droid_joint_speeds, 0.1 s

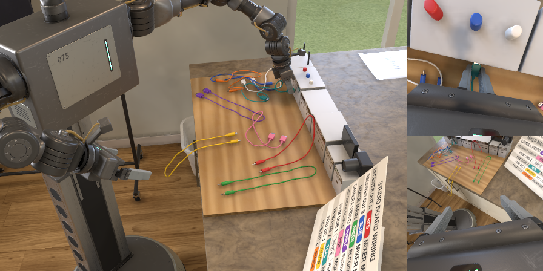R joints -50 130 43 130 -14 18 88, 430 -147 357, 5 75 -66, 100 -6 0, 110. L joints 82 88 -118 79 -41 -4 -53, 352 754 64, 21 20 -96, 69 -72 0, 17. Torso joints 914. Base. Camera 1078 -603 1028, -52 59 -62, 77 63 -6

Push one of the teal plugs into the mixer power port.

[-0.01, 0.01, 0.00, -0.01, 0.00, 0.00, 0.01, 0.00, -0.02, -0.06, 0.00, -0.13, 0.01, 0.08, -0.02, 0.93, 0.000, 0.000, 0.000, 0.00]
